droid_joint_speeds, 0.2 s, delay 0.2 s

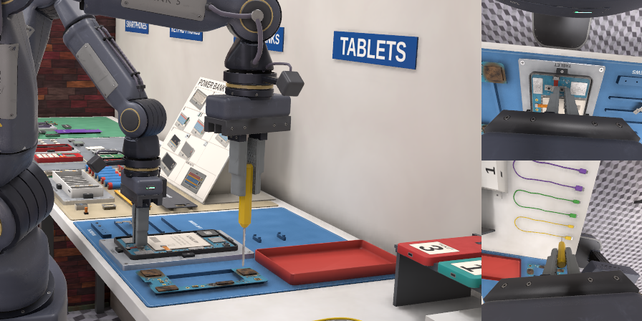R joints 41 -2 22 94 -18 82 -123, 348 -402 1075, 0 0 -100, -96 -27 0, 15. L joints -36 31 -2 119 -22 45 53, 333 31 883, 0 0 -100, -1 100 0, 9. Torso joints 471. Base. Camera -86 -1355 1301, 40 90 -18, 92 -40 4

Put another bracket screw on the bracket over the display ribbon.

[0.00, 0.00, 0.00, 0.00, 0.00, 0.00, 0.00, 1.00, -0.01, -0.12, 0.03, -0.04, 0.05, 0.17, -0.04, 0.81, 0.000, 0.000, 0.000, 0.00]
